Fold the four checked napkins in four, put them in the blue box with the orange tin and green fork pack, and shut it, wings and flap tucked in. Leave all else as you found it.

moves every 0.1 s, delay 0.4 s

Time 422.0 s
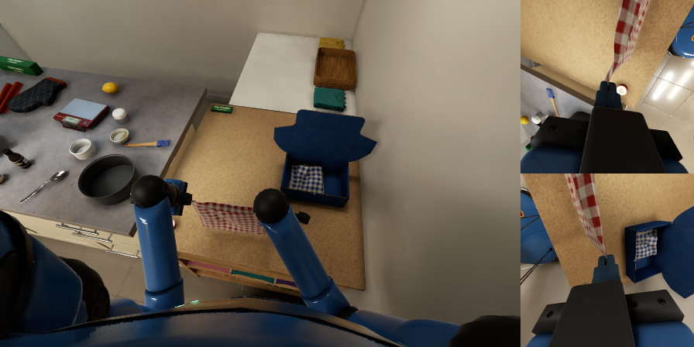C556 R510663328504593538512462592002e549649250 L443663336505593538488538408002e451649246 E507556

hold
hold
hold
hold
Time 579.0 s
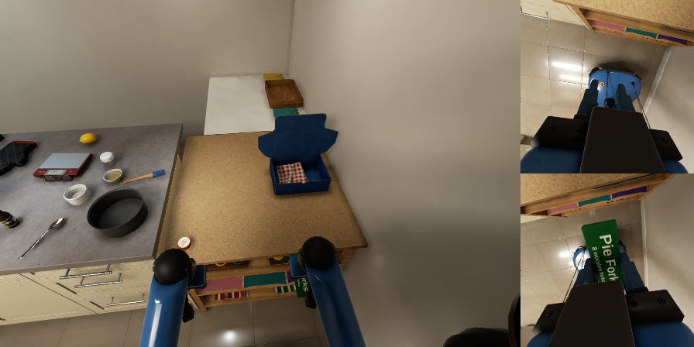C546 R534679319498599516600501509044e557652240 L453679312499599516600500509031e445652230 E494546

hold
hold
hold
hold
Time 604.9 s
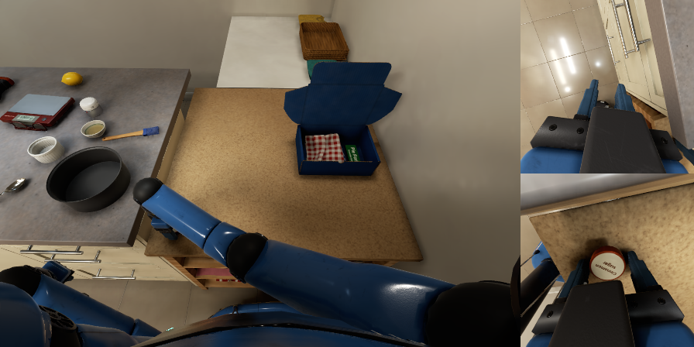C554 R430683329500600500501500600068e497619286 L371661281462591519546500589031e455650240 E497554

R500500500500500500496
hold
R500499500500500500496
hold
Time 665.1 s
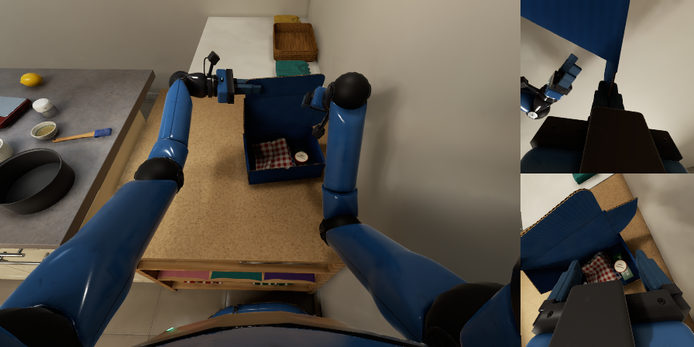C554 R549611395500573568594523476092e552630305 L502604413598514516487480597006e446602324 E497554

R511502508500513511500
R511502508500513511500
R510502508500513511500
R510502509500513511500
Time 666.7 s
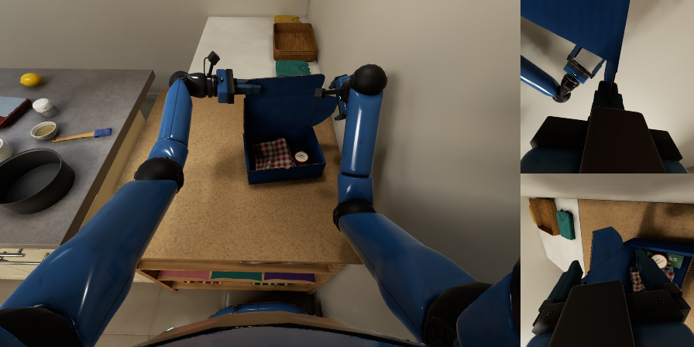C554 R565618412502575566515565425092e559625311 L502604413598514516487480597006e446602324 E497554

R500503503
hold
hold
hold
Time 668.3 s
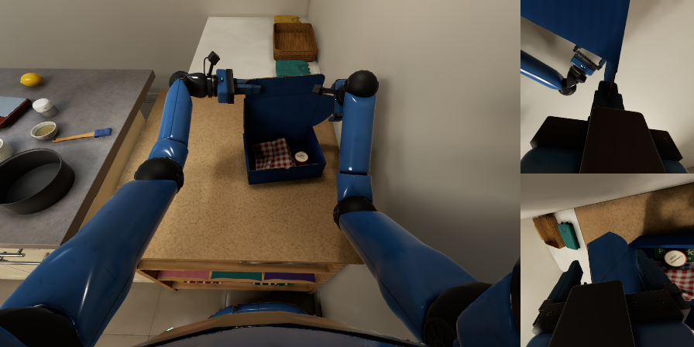C554 R566625418502575566500566425092e559624312 L502604413598514516487480597006e446602324 E497554

R500511508
R500510506499500500500
R501509504
R501507503
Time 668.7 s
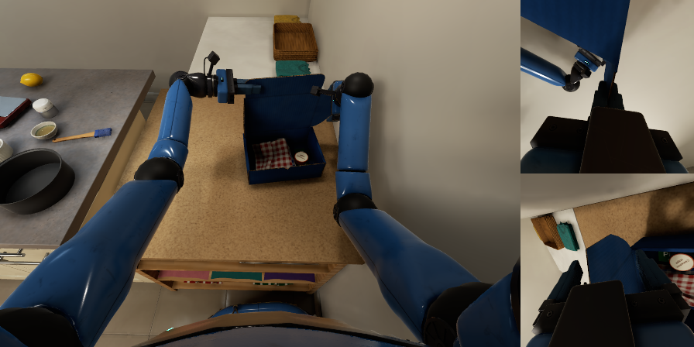C554 R566630423502575566500566425092e559623313 L502604413598514516487480597006e446602324 E497554

R502506501
R502505498500499500500
R504503494500499499500
R505502490
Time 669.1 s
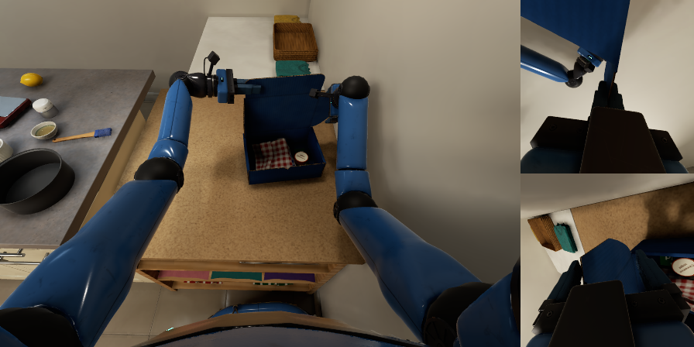C554 R566634425502576565500565424092e560623314 L502604413598514516487480597006e446602324 E497554

R505502487
R505503486499499500500
R504504486499499499500
R503504486500499499500
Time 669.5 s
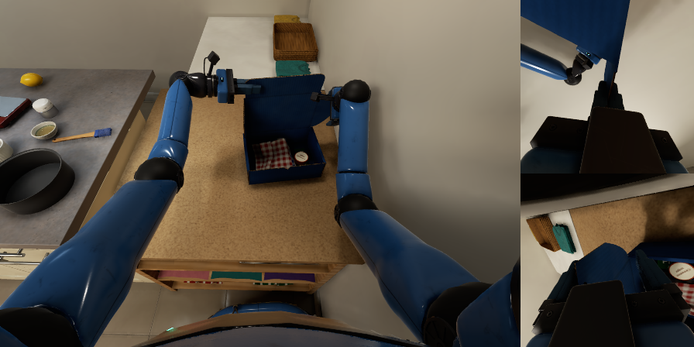C554 R568636423502576565501565424092e560625312 L502604413598514515487480597006e446602324 E497554

R502505486 L499500502501498500500
R501505487500499499500
R500504487
R499504487500499500500
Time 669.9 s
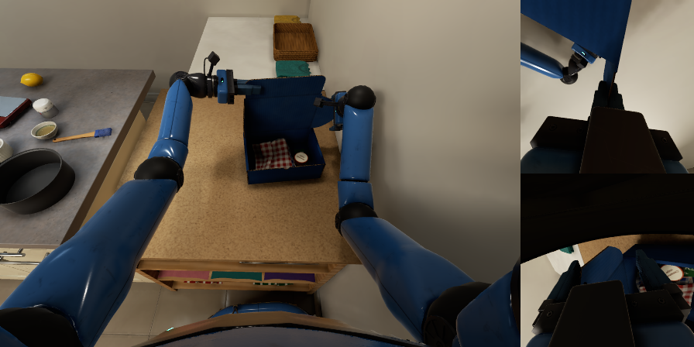C554 R569637417502576565503565424092e561629307 L502605412598514514489480597006e446601324 E497554

R497505488
R495504489501498501500
R493504490
R493503491501499501500
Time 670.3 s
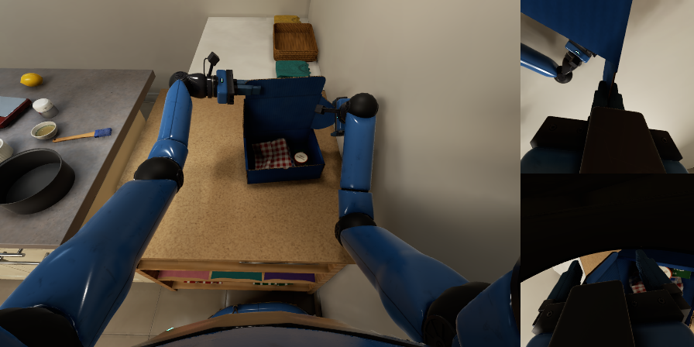C554 R569638411502575566504566425092e561632303 L502605412598514514489480597006e446602324 E497554

R494503494501499500500
R496502496501499500500
R498501498
hold
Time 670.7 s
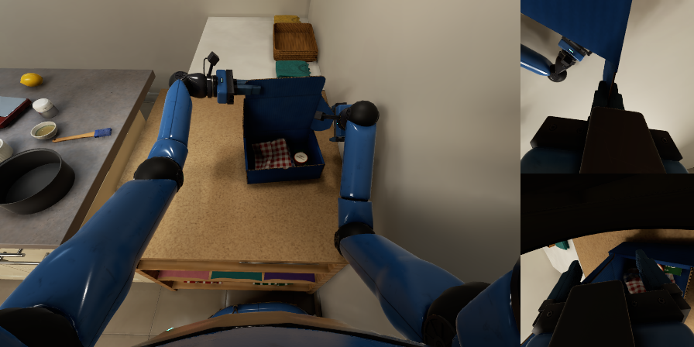C554 R567639406499574567504567426092e560635298 L502605412598514514489480597006e446602324 E497554

hold
R498500499
R497501497
R495501495501499500500
R493501494
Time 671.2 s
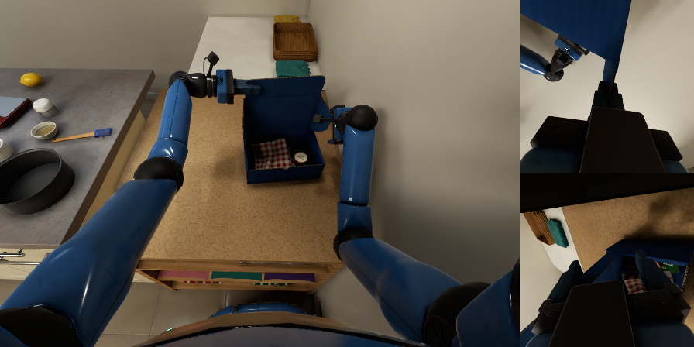C554 R566640406499574567504567426092e560636297 L502605412598514514489480597006e446602324 E497554

R491501494501498500500
R489502493501498500500
R488501494501498500500 L501500501
R488501496502498501500
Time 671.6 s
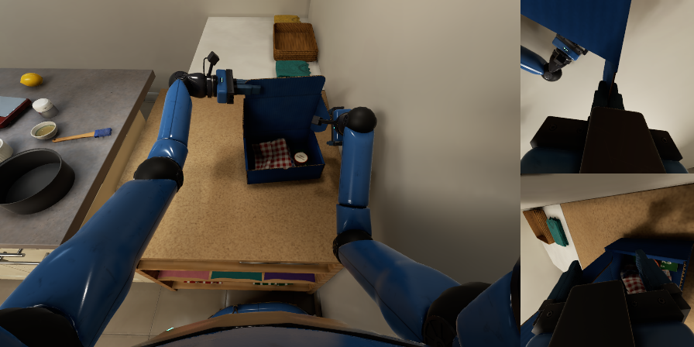C554 R564640404498573568504568427092e559637295 L502604412598514514489480597006e446602324 E497554

R488501498
R487500499502499501500
R487500499502498501500
R487500499502498500500
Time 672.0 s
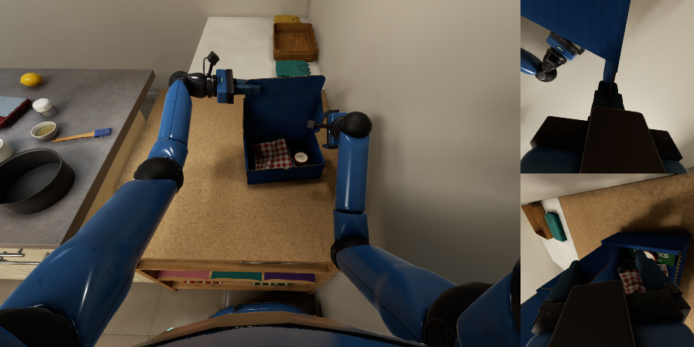C554 R559641401496572569506569428092e558639292 L502604412598514515488480597006e446602324 E497554

R487500499502498500500
R487499501502498501500
R487499503502498501500
R487499505502498500500
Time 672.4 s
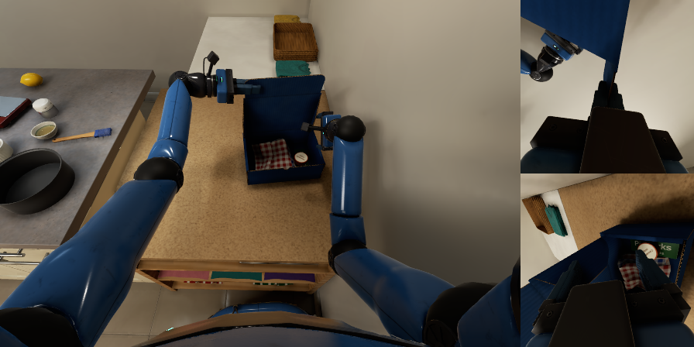C554 R554641401494570571506571430092e556640290 L502604413598514515488480597006e446602324 E497554

R488499507502498500500
R489498508502498500500
R490498508502498500500
R491498508
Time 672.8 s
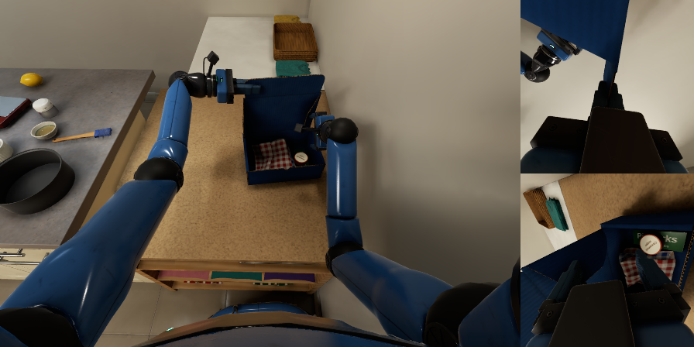C554 R548641402492568573507573433092e554640290 L502604413598514515488480597006e446602324 E497554

R493498508501499500500
R494498508502499500500
R496499507
R498499504501499499500
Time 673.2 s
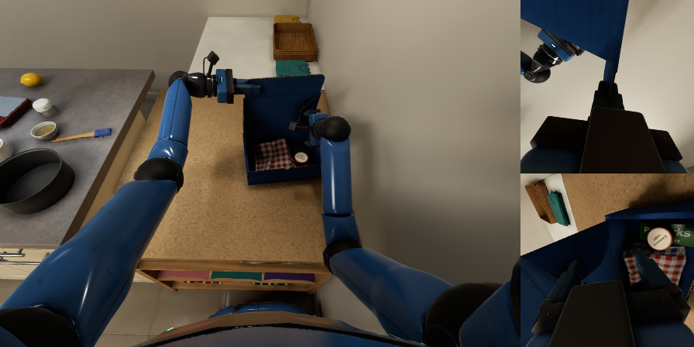C554 R544640406490566574508575434092e553639292 L502604413598514516487480597006e446602324 E497554

R499500502
hold
R500500500
hold
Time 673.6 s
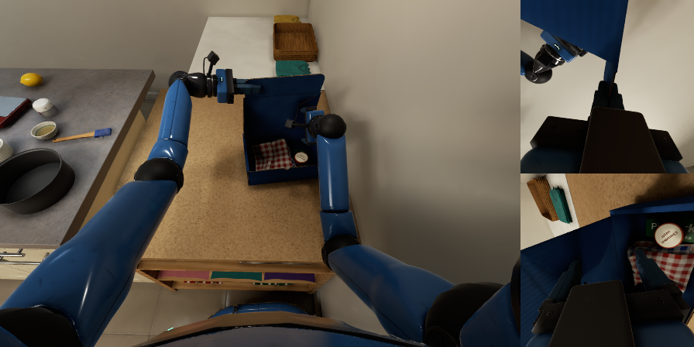C554 R542640409490565576509576436091e552639293 L502604413598514516487480597006e446602324 E497554

hold
R502500497499500500500
R504501494
R508502490498501501500
R512502487497502501500
R517501488497502500500
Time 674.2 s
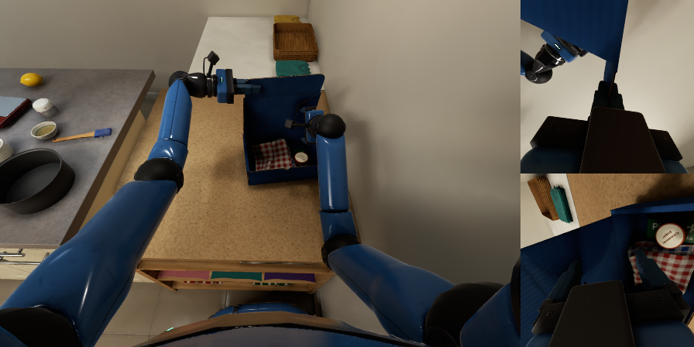C554 R542640409490565576509576436092e552639293 L502604413598514516487480597006e446602324 E497554

R521501490497502500500
R523502493496502500500
R524501496496503499500
R526499502497503498500
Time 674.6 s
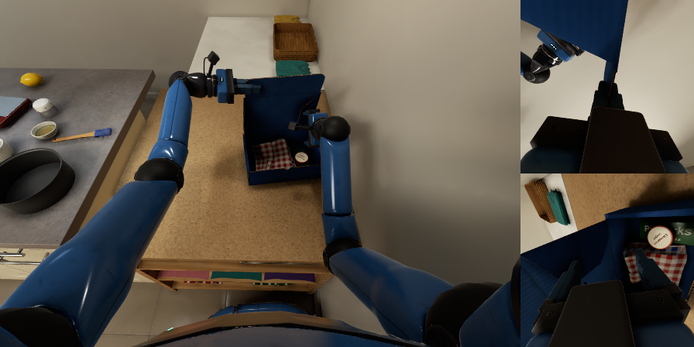C554 R546641404491567574507574433092e554640291 L502604413598514516487480597006e446602324 E497554

R526498505497502498500
R519499501
R511500494501500500495
R506501482503499500500
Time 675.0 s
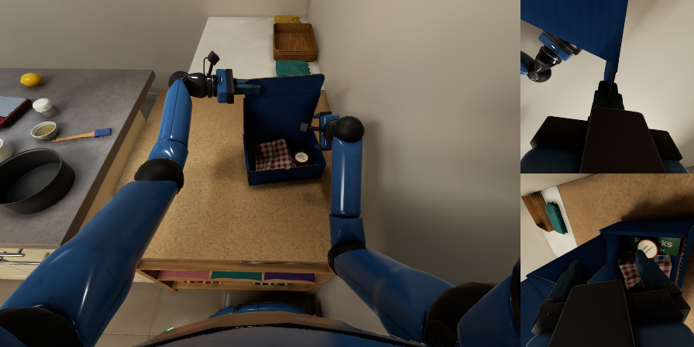C554 R556641401494571570506571430092e557640292 L502604413598514516487480597006e446602324 E497554

R503500475504499500485
R500500477504498500500
R496498484504498501484
R488495489504499501500
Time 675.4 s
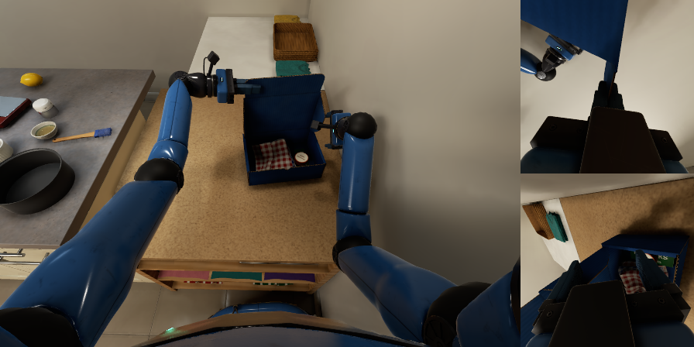C554 R564641400495571570506570429092e559641289 L502604413598514516487480597006e446602324 E497554

R480492492503499501484
R475491493503499501500
R474491492503499501489
R476494491503499501500
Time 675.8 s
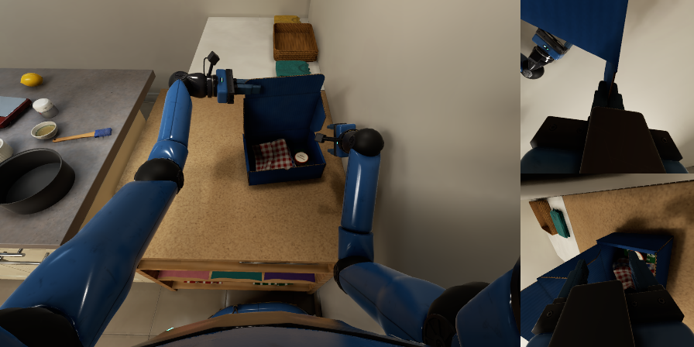C554 R563640391493567574507575434062e558645280 L502604413598514516487479597006e446602324 E497554

R480497490503499501493
R483499488
R485500485501499500492
R486500484
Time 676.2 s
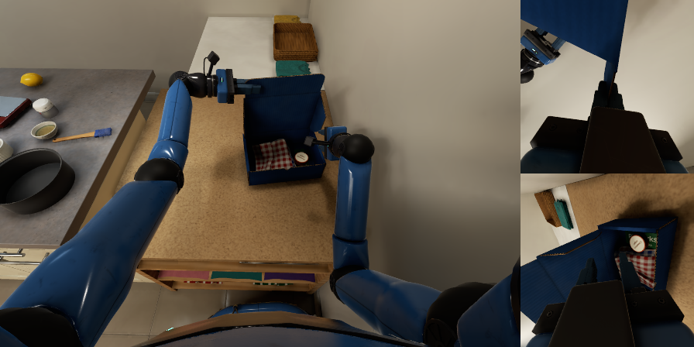C554 R552636387491563577507578438036e555646276 L502604413598514516487480597006e446602324 E497554

R486500482501500500493
R487499481502500500500
R488500480501499501494
R489500478501499501500
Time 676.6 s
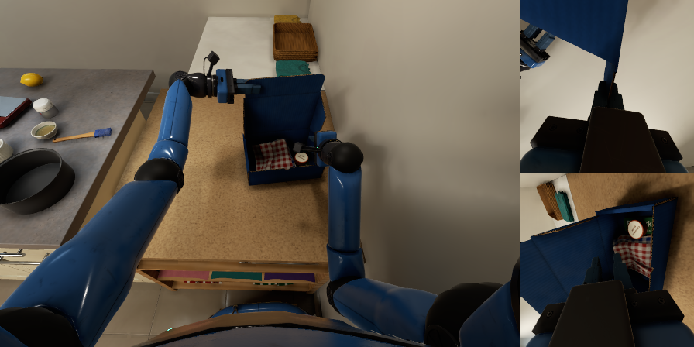C554 R544636381490561579507580440021e554648270 L502604413598514516487480597006e446602324 E497554

R490500477
R491500478501500500500
R493500481501500500493
R496500486
